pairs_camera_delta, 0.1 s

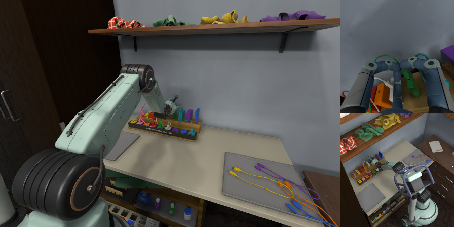R 31 -65 1112, 32 -24 92, 43 90 8, 3, tips 0 -2 132, 13 7 132, -11 7 131. Base. Camera 551, 0 -92 -40

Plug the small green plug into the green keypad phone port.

position x=+0 y=+2 z=+4 grip=-3 thumb thumb_x=+0 thumb_y=+3 thumb_z=-2 index index_x=-4 index_y=-3 index_z=-3 middle middle_x=+1 middle_y=-1 middle_z=-1 | base forward=+0 left=+0 turn_left=+0.0
